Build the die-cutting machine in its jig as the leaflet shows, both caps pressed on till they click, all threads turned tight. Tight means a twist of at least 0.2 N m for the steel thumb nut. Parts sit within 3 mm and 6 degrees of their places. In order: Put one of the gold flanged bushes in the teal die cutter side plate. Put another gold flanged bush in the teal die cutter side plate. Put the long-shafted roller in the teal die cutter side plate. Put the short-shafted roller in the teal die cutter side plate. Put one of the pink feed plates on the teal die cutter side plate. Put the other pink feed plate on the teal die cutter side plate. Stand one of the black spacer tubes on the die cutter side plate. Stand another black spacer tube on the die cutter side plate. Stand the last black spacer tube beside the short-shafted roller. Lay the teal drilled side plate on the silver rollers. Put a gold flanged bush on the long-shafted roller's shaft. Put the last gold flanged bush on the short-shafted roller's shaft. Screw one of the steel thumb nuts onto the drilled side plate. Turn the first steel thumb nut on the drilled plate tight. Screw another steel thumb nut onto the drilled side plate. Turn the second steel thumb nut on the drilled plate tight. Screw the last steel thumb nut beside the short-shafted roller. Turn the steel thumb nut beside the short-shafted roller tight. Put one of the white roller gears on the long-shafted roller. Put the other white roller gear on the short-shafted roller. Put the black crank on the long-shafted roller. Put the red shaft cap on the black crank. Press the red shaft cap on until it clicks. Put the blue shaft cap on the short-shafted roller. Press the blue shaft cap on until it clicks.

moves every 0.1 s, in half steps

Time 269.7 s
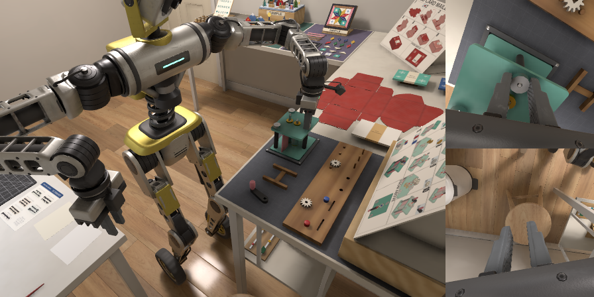C541 R429633337500600500526500596020e358578351 L562650444500600500457500410023e553594516

L498500501500536500500
L498500501500536500500
L498500501500536500500
L498500501500538500500
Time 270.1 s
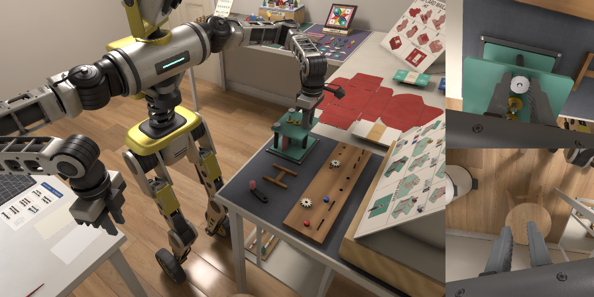C541 R429633337500600500526500596020e358578351 L562650444500600500434500424023e553594516

L498500501500542500500
L498500501501566502500
L498500501501586502500
L500500500500562500500
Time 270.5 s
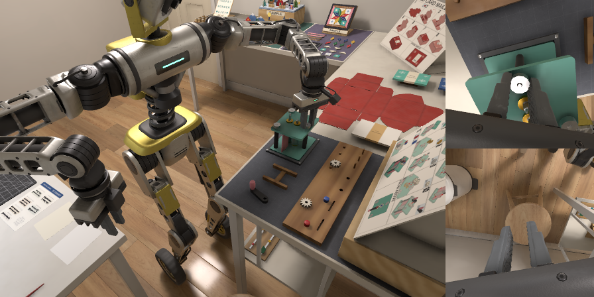C541 R429633337500600500526500596020e358578351 L562650444500600500406500465023e553594516

L500500500500524500500
hold
hold
L500500500500498500510
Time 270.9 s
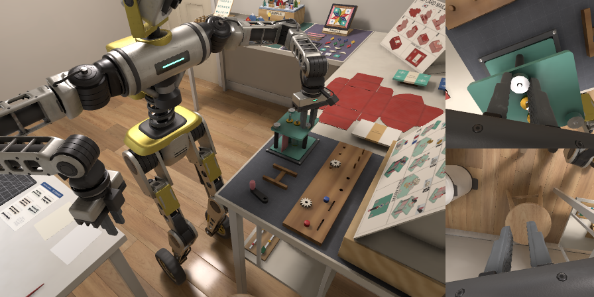C541 R429633337500600500526500596020e358578351 L562650444500600500405500469023e553594516

L500500500500490500509
L500500500500456500500
L500500500500418500500
L500500500500400500500
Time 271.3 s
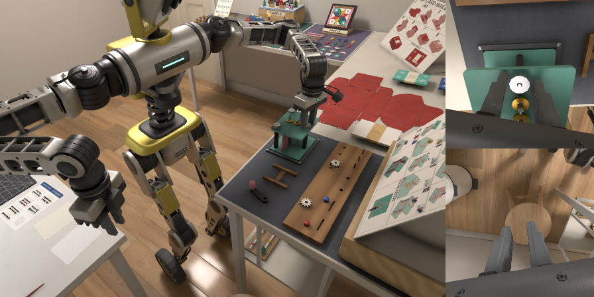C541 R429633337500600500526500596020e358578351 L562650444500600500425500434032e553594516

L500500500500396500500
L500500500500394500500e500498500
L500500500500394500500
L500500500500394500500
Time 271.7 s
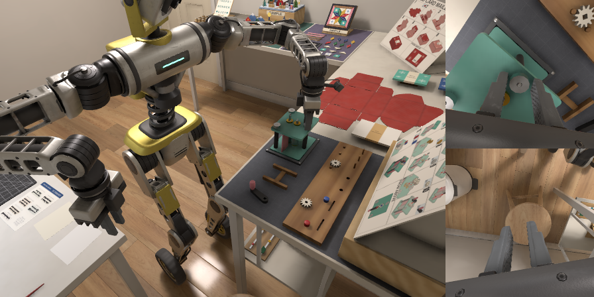C541 R429633337500600500526500596020e358578351 L562650444500600500494500400032e553594516

L500500500500396500500
L500500500500396500500
L500500500500394500500
L500500500500394500500
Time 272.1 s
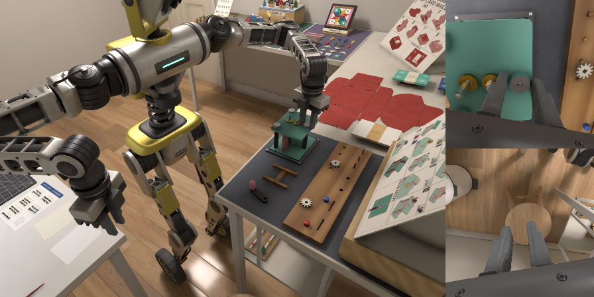C541 R429633337500600500526500596020e358578351 L562650444500600500566500425032e553595516

L500500500500394500500
L500500500500394500500
L500500500500396500500
L500500500500396500500e500500500
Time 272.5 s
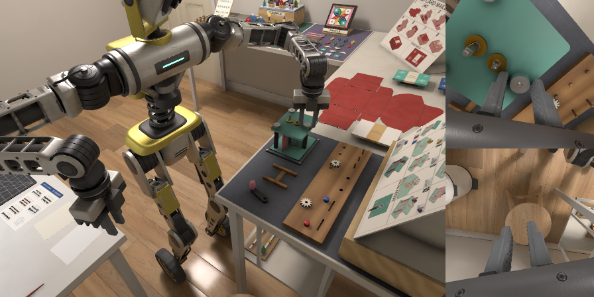C541 R429633337500600500526500596020e358578351 L562650444500600500600500494032e553596516

L500500500500394500500
L500500500500394500500
L500500500500394500500
L500500500502394499500
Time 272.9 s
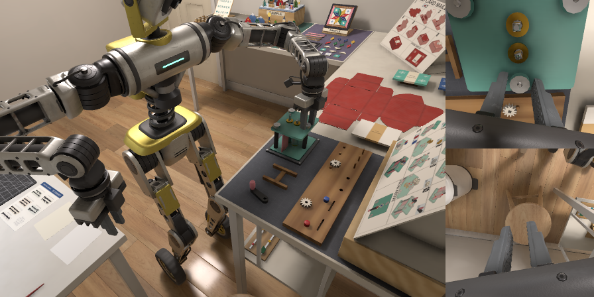C541 R429633337500600500526500596020e358578351 L562650444500600500575500567032e552596516

L500500500502396499500
L500500500500396500500
L500500500500402500500e501496502
L500500500500438500500
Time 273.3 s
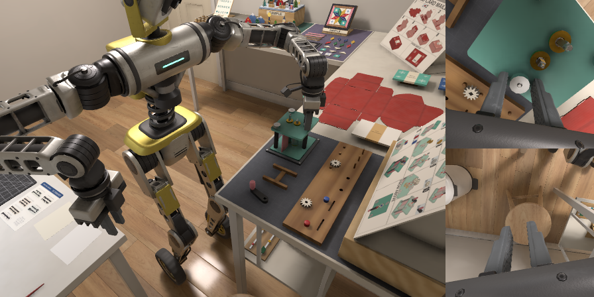C541 R429633337500600500526500596020e358578351 L562650444500600500512500599032e552597516

L500500500500476500500
hold
hold
L500500500500544500469
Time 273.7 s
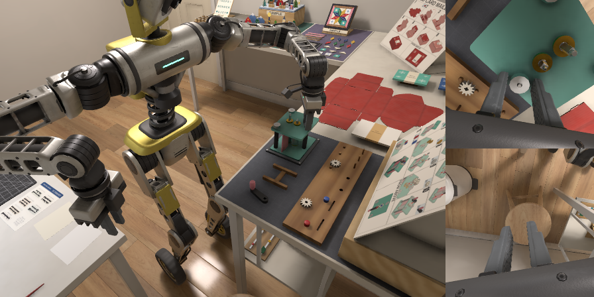C541 R429633337500600500526500596020e358578351 L562650444500600500511500599032e553597516

L500500500500586500500
L500500500500602500500
L500500500500602500500
L500500500500602500500
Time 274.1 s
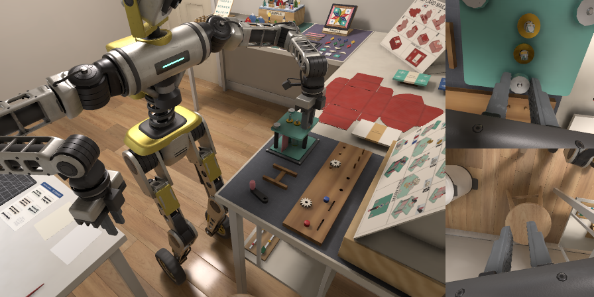C541 R429633337500600500526500596020e358578351 L562650444500600500576500565024e553596516

L499500498500602500500
L499500498500602500500
L499500498498602501500
L499500498498602501500
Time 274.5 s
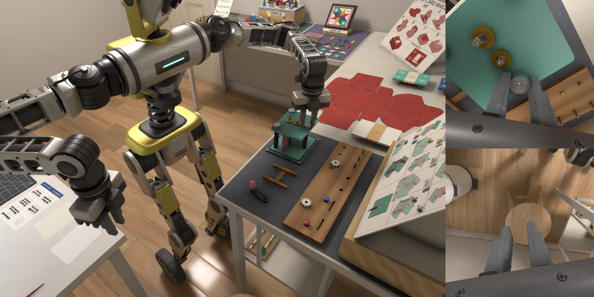C541 R429633338500600500526500596020e358578351 L562650444500600500600500495024e553596516

L499500498500604500500
L499500498500604500500
L499500498501602502500
L499500498501602502500
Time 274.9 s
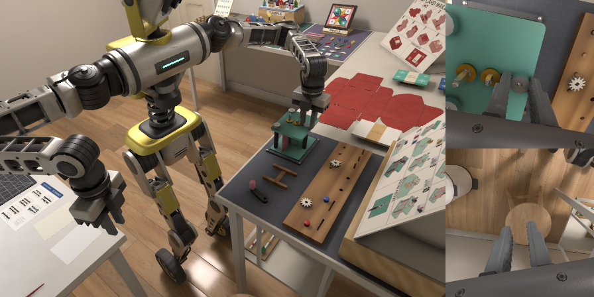C541 R429633338500600500526500596020e358578351 L562650444500600501569500428024e553595516

L498500499498602501500
L498500499498602501500
L498500499500602500500
L498500501500602500500
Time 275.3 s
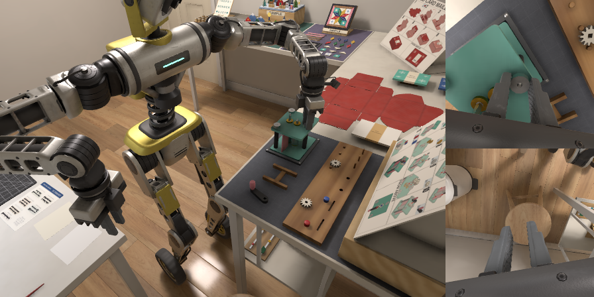C541 R429633338500600500526500596020e358578351 L562650444500600500500500400024e553595516

L498500501501596502500
L498500501501560502500
L500500500500522500500
hold
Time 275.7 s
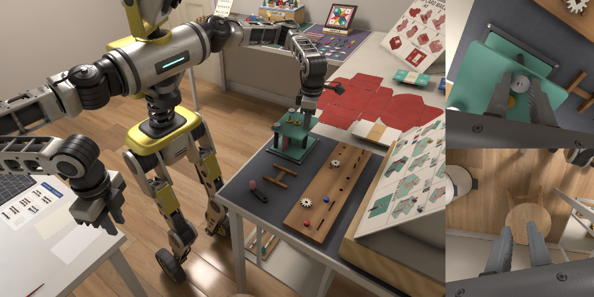C541 R429633338500600500526500596020e358578351 L562650444500600500464500407023e553594516

hold
L502500499500524500500
L502500499500546500500
L500500500500536500500
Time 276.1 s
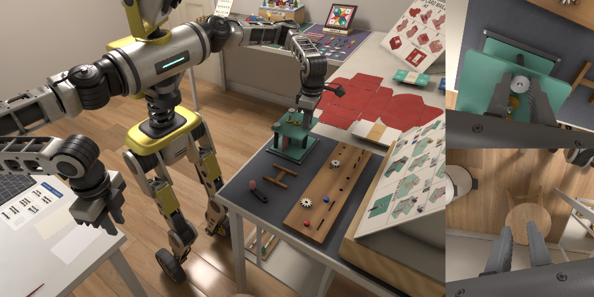C541 R429633337500600500526500596020e358578351 L562650444500600500446500416023e553594516

hold
hold
L500500500500526500500
L500500500500546500500
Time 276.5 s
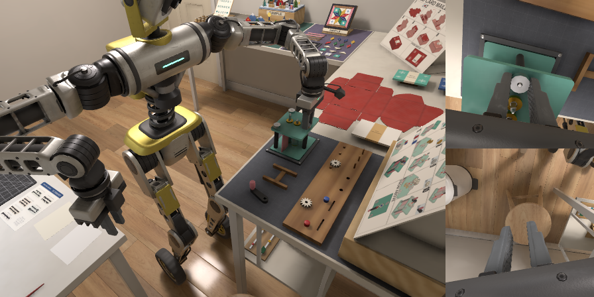C541 R429633337500600500526500596020e358578351 L562650444500600500435500424023e553594516

L500500500500536500500
hold
hold
hold
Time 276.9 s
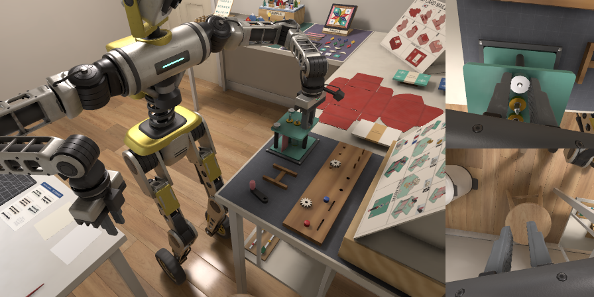C541 R429633337500600500526500596020e358578351 L562650444500600500427500431023e553594516

L500500500500528500500
L500500500500548500500
L500500500500536500500
hold
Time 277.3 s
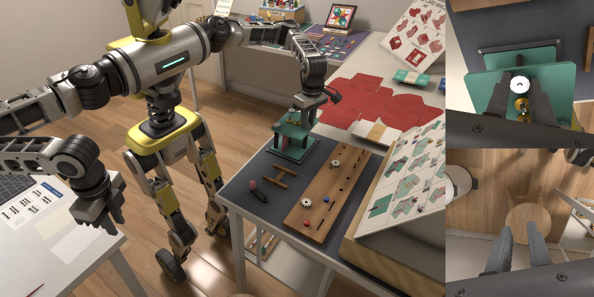C541 R429633337500600500526500596020e358578351 L562650444500600500414500449024e553594516

L500500500500504500500
hold
L500500500500502500526
hold
hold
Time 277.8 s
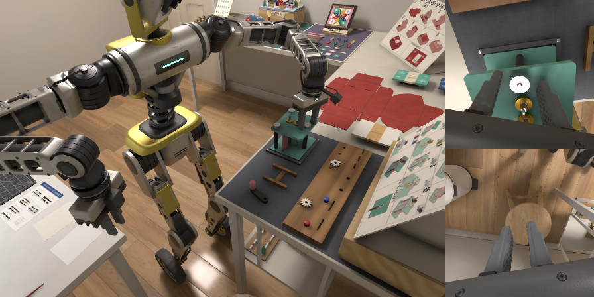C541 R429633337500600500526500596020e358578351 L562650444500600500414500450050e553594516

hold
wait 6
L500494500
L500474500
L498454494
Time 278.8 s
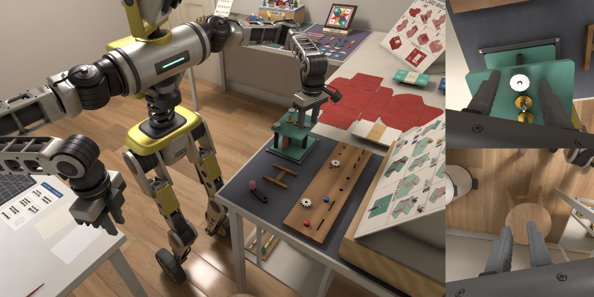C541 R429633337500600500526500596020e358578351 L562648444500600500413500450050e553593516

L492462463500496500500e517500462
L486482427500492500500
L482506405500488500500
L480522398500486500500
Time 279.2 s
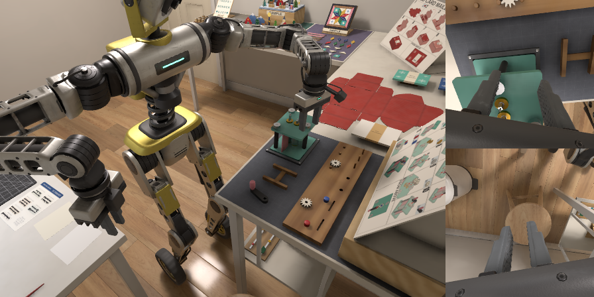C541 R429633337500600500526500596020e358578351 L559644431500600500416500445050e557597503

L480528396500486500500
L480528396498488501500
L480528396498488501500
L480528396499488498500
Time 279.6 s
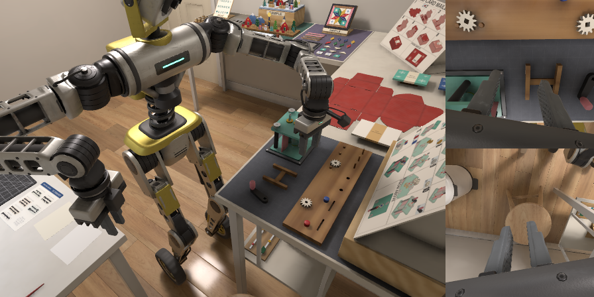C541 R429633337500600500526500596020e358578351 L555650409499600500422499437050e558603480

L480528396499488498500
L480530398498488501500
L484536403498488501500
L485544415499488498500
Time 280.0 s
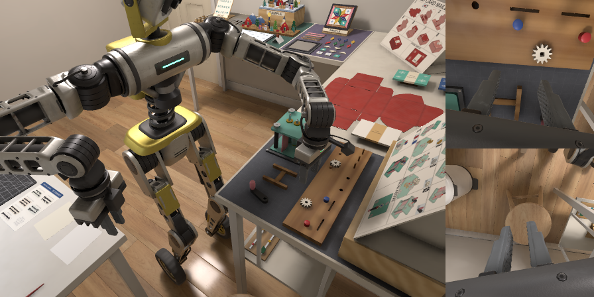C541 R429633337500600500526500596020e358578351 L550656387499600500428500430050e552606458

L489548445
L496544476
L501528496498500501500
L502510499
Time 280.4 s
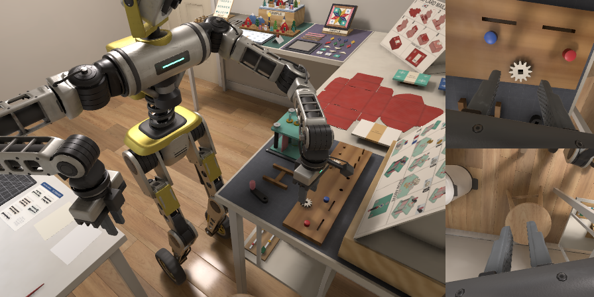C541 R429633338500600500526500596020e358578351 L549665379500600501430500428050e547608451

hold
hold
L500520500
L499538498500502500500
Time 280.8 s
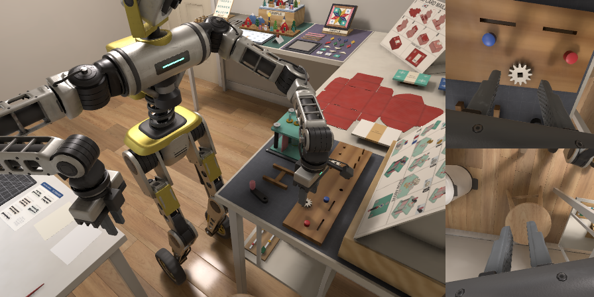C541 R429633338500600500526500596020e358578351 L549668379500600500430500428050e547609451

L499542498
L500534500
L501522502
L500508500
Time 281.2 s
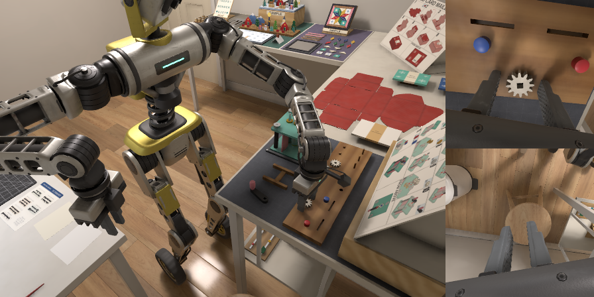C541 R429633337500600500526500596020e358578351 L549674379500600500430500429050e545612450

hold
hold
L500498500500500500460
L500498500500500500460
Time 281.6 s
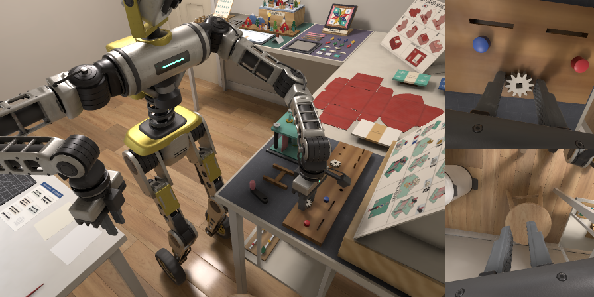C541 R429633337500600500526500596020e358578351 L549674379500600500430500429039e545612450

L500500500500500500462
hold
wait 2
L501472502
L500446508
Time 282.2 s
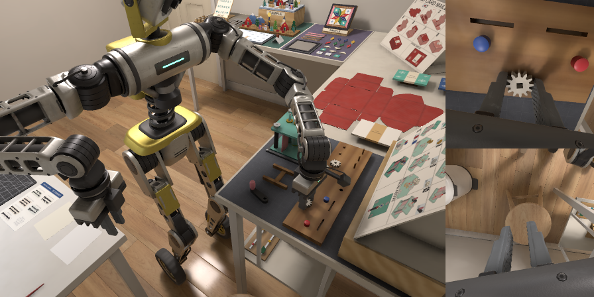C541 R429633337500600500526500596020e358578351 L549674379500600500430500429033e546611451

L502436537498502501500
L499444573500504500500e535494573
L499450596500506500500
L499456604
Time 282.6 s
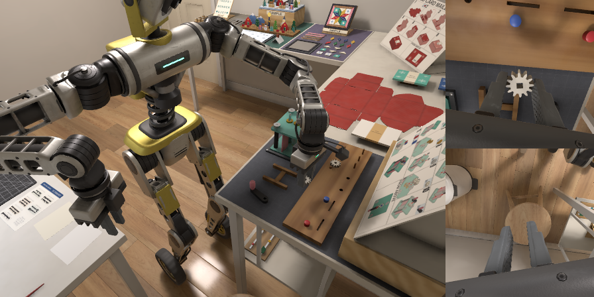C541 R429633338500600500526500596020e358578351 L549659392500600499428500431033e553608465

L499456604502506501500
L499458604502506501500
L500458606502506501500
L498458606502506501500
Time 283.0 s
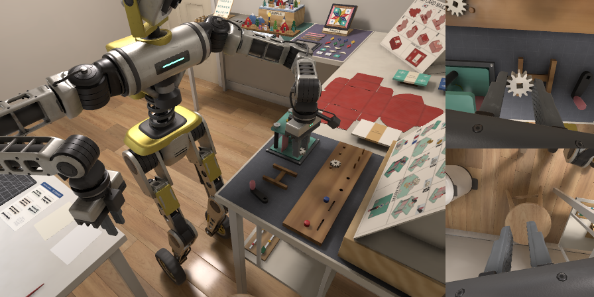C541 R429633337500600500526500596020e358578351 L549651412500600499425500433033e558604486

L499458604500506500500
L499458604500506500500
L500458606501506502500
L499460604502506501500
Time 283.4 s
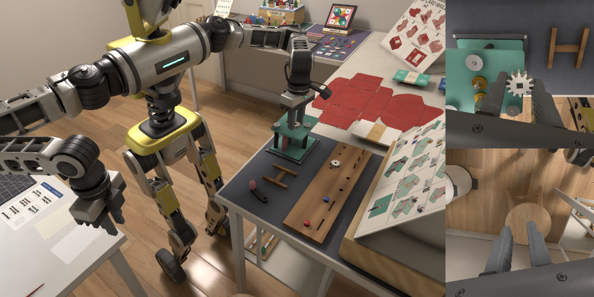C541 R429633337500600500526500596020e358578351 L549642434500600499422500437033e556595509

L498472600502506501500
L500488589500506500500
L500516554500504500500
L501534518
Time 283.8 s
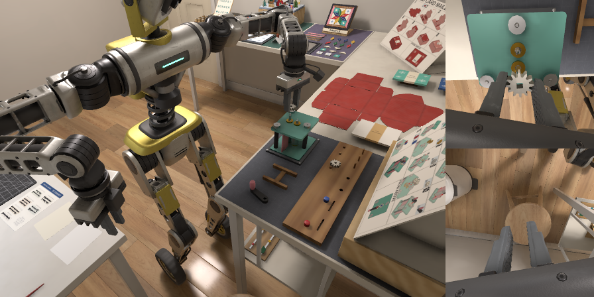C541 R429633338500600500526500596020e358578351 L549637454500600499420500440033e548584527

L500528500
hold
L500500500
L500500500
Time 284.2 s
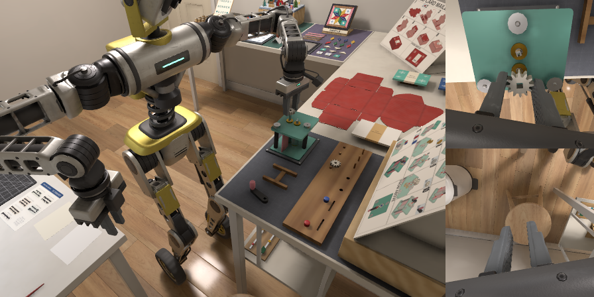C541 R429633338500600500526500596020e358578351 L549642455500600500420500440033e548585527

hold
L500506500
L500510500
L502512499500502500500
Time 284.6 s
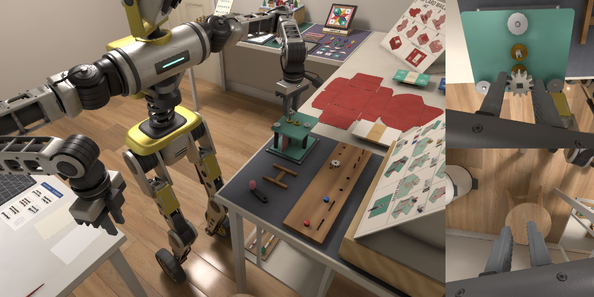C541 R429633337500600500526500596020e358578351 L549643455500600500420500441033e548585527

L502512499
L500512500
L500510500
L500510500
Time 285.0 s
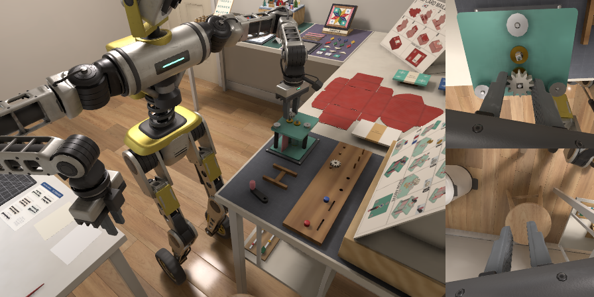C541 R429633337500600500526500596020e358578351 L549646455500600500419500441033e548586527

L500512500
L500512500
L500512500
L500512500
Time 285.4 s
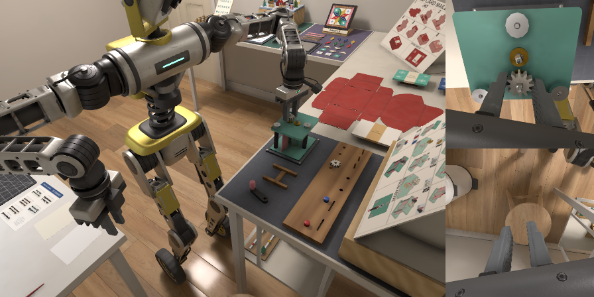C541 R429633337500600500526500596020e358578351 L549648455500600500419500441033e548586527

L500510500
L500510500
L500508500
hold
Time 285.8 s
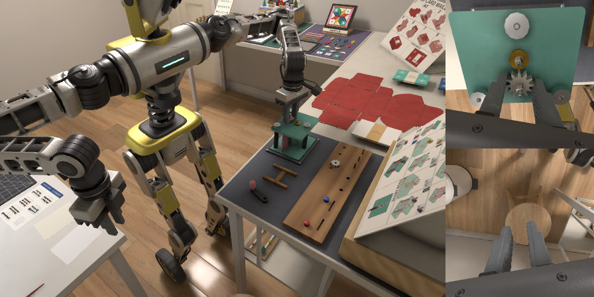C541 R429633337500600500526500596020e358578351 L549650455500600500419500441033e548587527

hold
L500500500501500502517
hold
hold
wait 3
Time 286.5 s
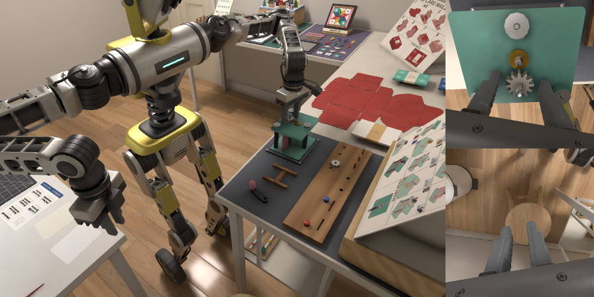C541 R429633337500600500526500596020e358578351 L549650455499600500419499441050e548587526

L500488500
L500464500
L510448491499490498500
L531450469499472498500
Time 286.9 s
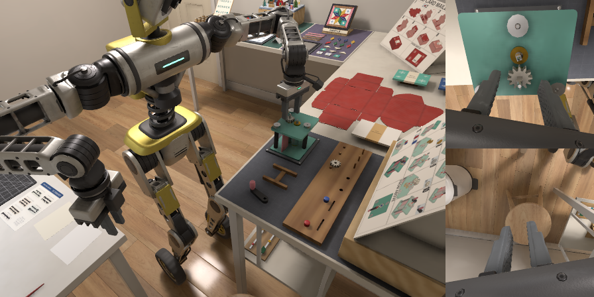C541 R429633338500600500526500596020e358578351 L550643454500600500421500439050e549586526

L550472447500452500500
L564502431501438502500
L573522424500430500500
L574530422500428500500
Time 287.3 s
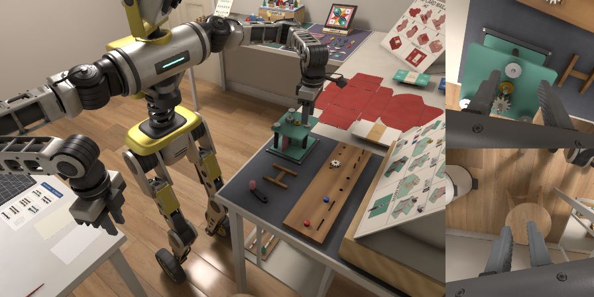C541 R429633337500600500526500596020e358578351 L562642440500600500454500411050e555594512

L574534422500428500500
L575538424499430498500
L566552432501438498500
L553572444499450498500
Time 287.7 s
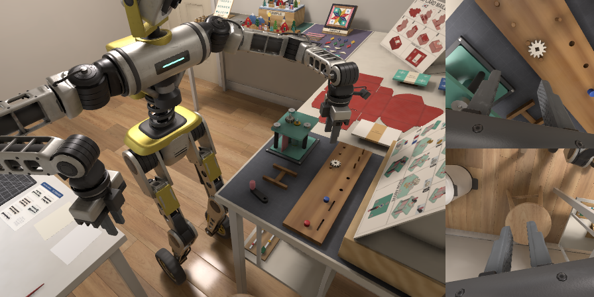C541 R429633337500600500526500596020e358578351 L576649426499600500498500400050e558602493

L538580463499466498500
L518570483499482498500
L507548496
L502522499
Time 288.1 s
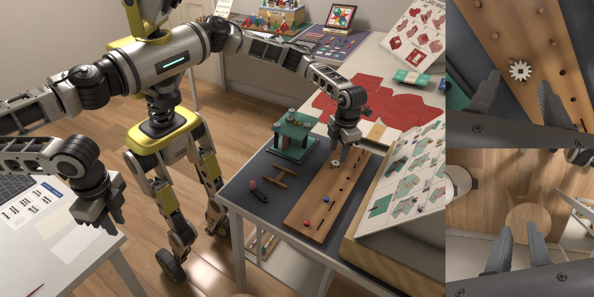C541 R429633337500600500526500596020e358578351 L582665419499600500520500402050e556607486

hold
L500500500
hold
L500494500
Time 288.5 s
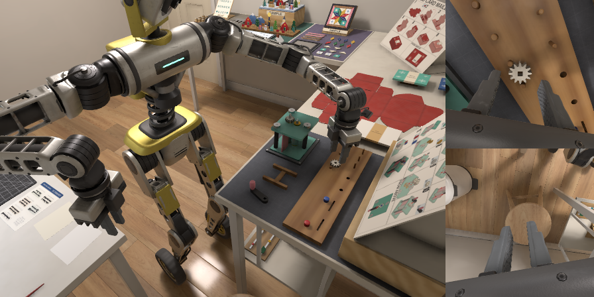C541 R429633337500600500526500596020e358578351 L583665419500600500519500402050e556607486

L500482500
L499486498
L500516500
L500540500
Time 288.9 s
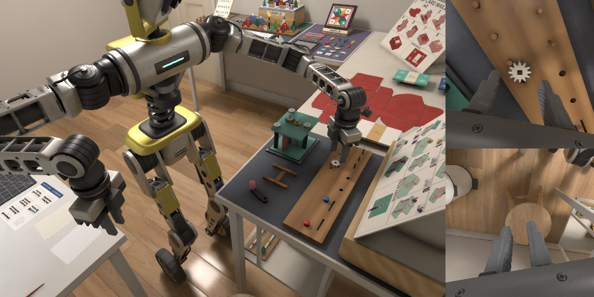C541 R429633337500600500526500596020e358578351 L582666419500600500519500402050e556607486

L500542500
L499534498
L500530500
L500524500
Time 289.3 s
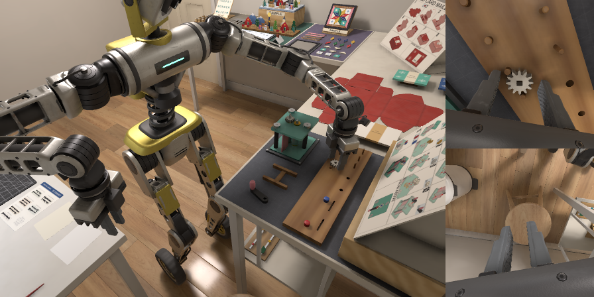C541 R429633337500600500526500596020e358578351 L582673419500600500519500402050e555610485

L500512500
hold
hold
L501500502499500498460
L501500502499500498460
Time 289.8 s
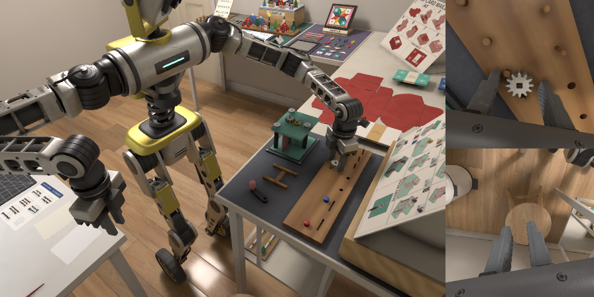C541 R429633337500600500526500596020e358578351 L582674419500600500519500402050e555610485

L500500500500500500460
L499500498501500502464
hold
hold
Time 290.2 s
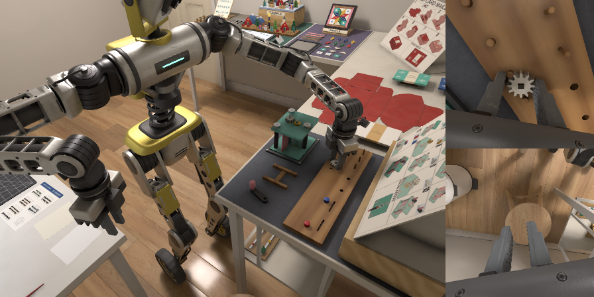C541 R429633338500600500526500596020e358578351 L583674419500600500519500402036e555610485

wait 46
L499496498
L499474498
L500444500
L497414505499504498500
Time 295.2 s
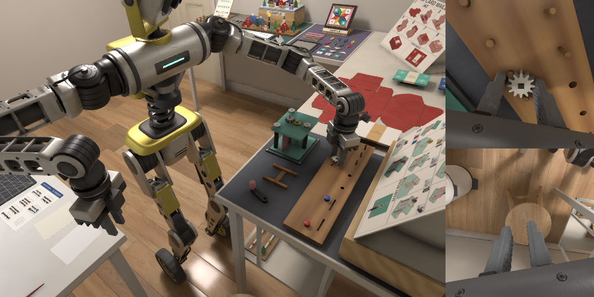C541 R429633337500600500526500596020e358578351 L582667419500600500519500402037e556608485

L489400513499510498500
L477416529500522500500
L464440543501532502500
L459458548500538500500
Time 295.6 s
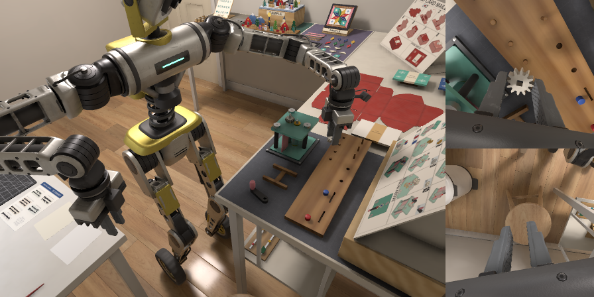C541 R429633337500600500526500596020e358578351 L577650425501600500501500400034e558601494

L455468549500540500500
L455470549501538502500
L457468547501538502500
L457468547501538502500
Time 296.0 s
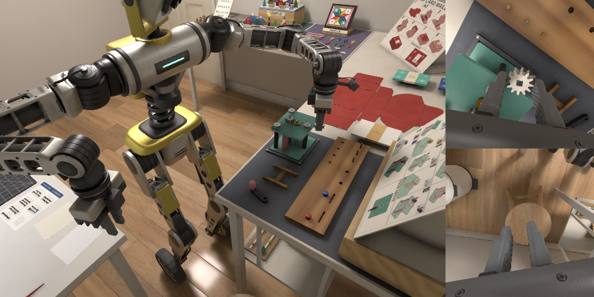C541 R429633337500600500526500596020e358578351 L567643436501600499471499404034e556596506

L457468549502538501500
L457468549502538499500
L457472547500538500500
L462494542501534502500
